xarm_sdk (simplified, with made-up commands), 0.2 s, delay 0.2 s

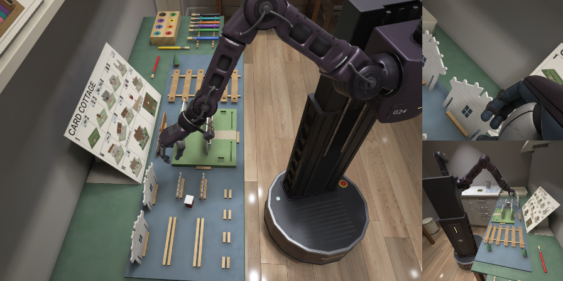R 56 -666 162, 15 -12 -98, 1 -99 13, 15, tips 12 26 104, 20 53 105, 5 53 105, -8 34 55, -18 32 50. Base. Camera 558 -627 877, -60 9 -80, 21 98 -5
arm.set_servo_cartesian([56.4, -666.0, 162.0, 172.7, -8.2, 1.9])
arm.set_gripper_position(154)
arm.move_thumb(12.4, 25.9, 104.0)
arm.move_index(20.3, 53.1, 105.5)
arm.move_middle(5.0, 53.0, 105.1)
arm.move_ring(-7.9, 33.6, 55.4)
arm.move_little(-18.1, 32.5, 49.8)
base.move(0.0, 0.0, 0.0)

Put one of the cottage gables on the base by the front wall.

arm.set_servo_cartesian([58.6, -737.2, 152.2, 173.8, -14.0, -13.6])
arm.set_gripper_position(159)
arm.move_thumb(12.5, 25.1, 104.1)
arm.move_index(20.1, 53.8, 105.5)
arm.move_middle(4.7, 52.8, 105.3)
arm.move_ring(-8.0, 33.7, 55.0)
arm.move_little(-17.9, 32.9, 49.6)
base.move(0.1, 0.0, 0.0)
